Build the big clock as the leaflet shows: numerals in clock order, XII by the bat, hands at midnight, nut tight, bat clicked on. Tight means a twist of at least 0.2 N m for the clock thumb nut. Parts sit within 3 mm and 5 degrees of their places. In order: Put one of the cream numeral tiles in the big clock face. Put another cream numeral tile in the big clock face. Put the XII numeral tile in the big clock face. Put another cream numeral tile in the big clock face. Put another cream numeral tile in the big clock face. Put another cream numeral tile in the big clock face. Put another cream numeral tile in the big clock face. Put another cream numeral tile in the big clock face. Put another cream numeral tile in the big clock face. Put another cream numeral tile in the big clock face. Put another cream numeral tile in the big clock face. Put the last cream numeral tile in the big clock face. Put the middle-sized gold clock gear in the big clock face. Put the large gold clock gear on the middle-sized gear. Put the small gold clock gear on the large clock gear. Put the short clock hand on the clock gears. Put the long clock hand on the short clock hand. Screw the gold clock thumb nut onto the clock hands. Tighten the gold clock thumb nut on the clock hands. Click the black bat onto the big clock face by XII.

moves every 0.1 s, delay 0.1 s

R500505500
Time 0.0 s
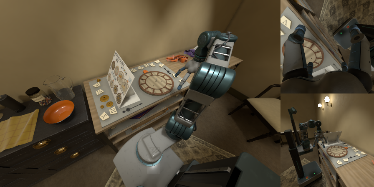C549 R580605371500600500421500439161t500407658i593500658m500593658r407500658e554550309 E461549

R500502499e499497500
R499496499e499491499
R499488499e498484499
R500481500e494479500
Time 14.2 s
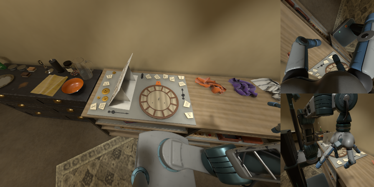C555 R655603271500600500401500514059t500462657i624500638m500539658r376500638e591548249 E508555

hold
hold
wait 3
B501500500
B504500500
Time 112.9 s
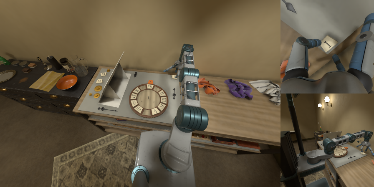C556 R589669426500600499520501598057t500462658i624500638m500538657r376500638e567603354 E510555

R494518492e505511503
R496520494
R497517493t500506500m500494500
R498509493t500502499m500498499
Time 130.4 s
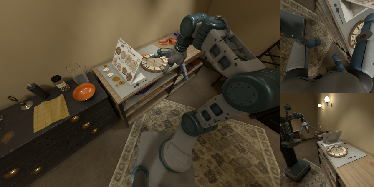C555 R544599368491597522564489576058t500461658i624500638m500538657r376500638e571548287 E510555

R502502501500501500500 B489498506
B497499503
B509499509
B522499524
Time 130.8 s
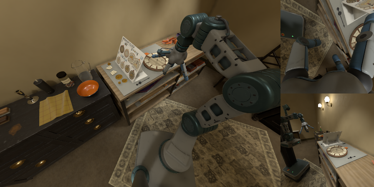C555 R544599368492597522565488575058t500461658i624500638m500538657r376500638e570548286 E510555

R499503503 B534500545
B544502563
R497502501 B553503571
B559504575
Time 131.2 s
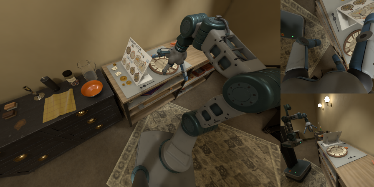C555 R544599368492597522565489576058t500461658i624500638m500538657r376500638e571548283 E510555

R500502501499499500500 B562505578
B563506578
B561506572
B555505563
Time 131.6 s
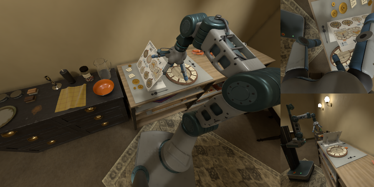C555 R544599368491597521564489576058t500461658i624500638m500538657r376500638e570548282 E510555

B546504552
B536504539
B524503525
B511502509
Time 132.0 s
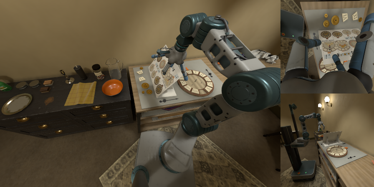C555 R543599368492597521564489576058t500461658i624500638m500538657r376500638e570548284 E510555

R502500497501501500500
B501502498
B502502501
B503502503
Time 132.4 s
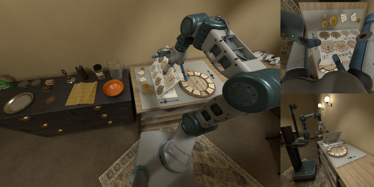C555 R544599368492597522565489576058t500461658i624500638m500538657r376500638e570548286 E510555

B504502505
B505502506
B505502506
B506502506
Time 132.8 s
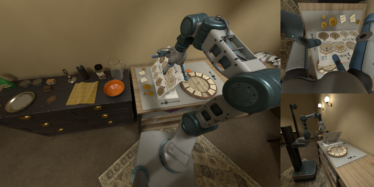C555 R544599368492597522565489576058t500461658i624500638m500538657r376500638e570548285 E510555

B507502507
B508502507
B508502507
B509502507
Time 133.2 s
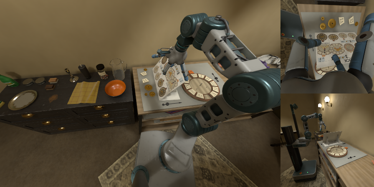C555 R544599368492597522564489576058t500461658i624500638m500538657r376500638e570548285 E510555

B510502508
B510502508
B510502508
B510502509
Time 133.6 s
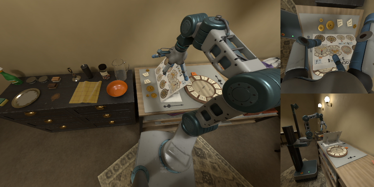C555 R544599368492597522564489576058t500461658i624500638m500538657r376500638e570548285 E510555

B510502509
B510502508
B511502508
B511502509
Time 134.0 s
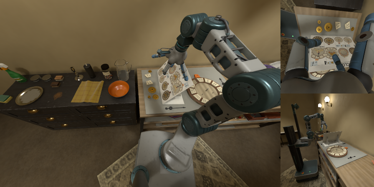C555 R544599368492597522564489576058t500461658i624500638m500538657r376500638e570548285 E510555

B510502508
B509502507
B509502508
B509502508
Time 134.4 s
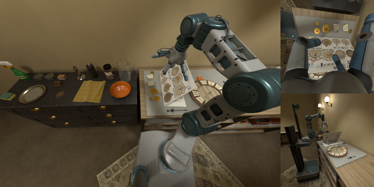C555 R544599368492597522564489576058t500461658i624500638m500538657r376500638e570548285 E510555

B509502508
B508502507
B507502506
B507502506
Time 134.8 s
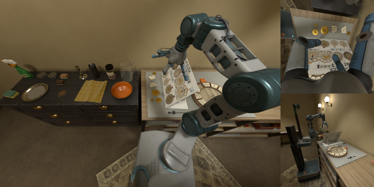C555 R544599368492597522564489576058t500461658i624500638m500538657r376500638e570548285 E510555

B506502507
B505502506
B505502505
B504502505
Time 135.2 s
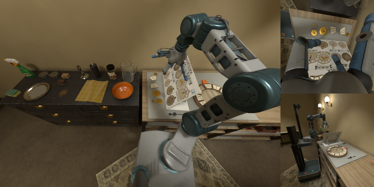C555 R544599368492597522564489576058t500461658i624500638m500538657r376500638e570548285 E510555

B503502503
B502502503
hold
hold
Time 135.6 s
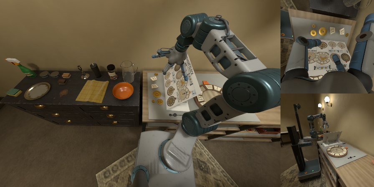C555 R544599368492597522564489576058t500461658i624500638m500538657r376500638e570548286 E510555

hold
B500500500
hold
hold
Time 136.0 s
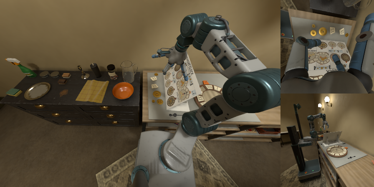C555 R544599368492597522564489576058t500461658i624500638m500538657r376500638e570548286 E510555

hold
hold
hold
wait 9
B501500503
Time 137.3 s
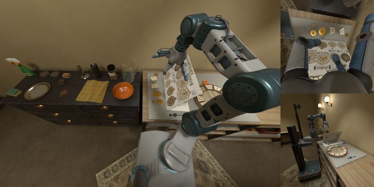C555 R544599368492597522564489576058t500461658i624500638m500538657r376500638e570548286 E510555

B503500515
B505500532
B507500544
R498501500 B507500542
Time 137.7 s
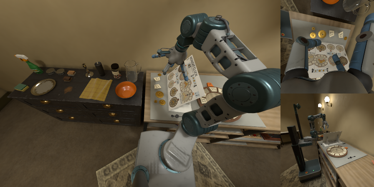C555 R544599368492597522564489576058t500461658i624500638m500538657r376500638e571548285 E510555

B505500529
B503500511
R502501499 B503500500
B504500498
